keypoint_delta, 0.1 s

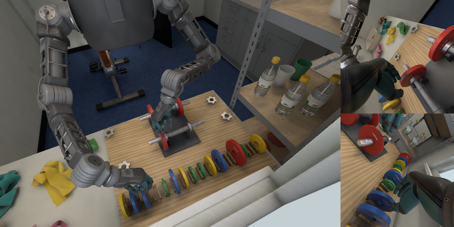R -153 644 169, 14 94 -31, 92 0 40, 24, tips 15 27 124, 23 67 126, 6 66 125, -10 40 66. L -58 606 418, 29 93 -24, 90 -18 39, 26, tips 15 -28 124, 24 -68 125, 7 -68 125, -10 -40 66. Base. Camera 788, -5 77 64, 100 7 0

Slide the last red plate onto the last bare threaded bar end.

R501500500496499498504499502t500500500i500500500m500500500r500500500 L565478483496503497487501493t500502500i500500501m500499500r500500501 B500500500
